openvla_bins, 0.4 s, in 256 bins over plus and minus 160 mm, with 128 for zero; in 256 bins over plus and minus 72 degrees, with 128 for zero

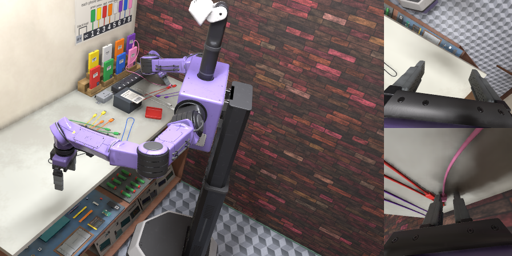R -158 -286 2340, 35 56 75, -46 -59 66, 25. L -452 174 1342, -18 78 59, -15 57 -80, 94. Base. Camera 1215, 18 -78 -59

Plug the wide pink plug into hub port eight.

130 119 123 128 128 129 68 128 128 128 128 128 128 255 128 128 128
